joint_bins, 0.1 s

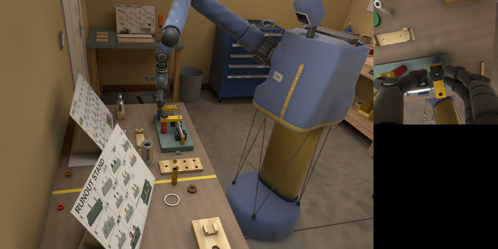R joints 133 43 -138 112 -64 21 -84, 713 -341 135, 0 0 -100, -57 -82 1, 37, tips 0 -31 177, 15 29 178, -15 29 178. Torso joints 596. Base. Camera 1402 783 845, -52 -67 -53, -82 57 8

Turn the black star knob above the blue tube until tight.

130 127 125 128 131 129 91 63 128 128 128 128 128 128 128 128 128 128 128 128 128
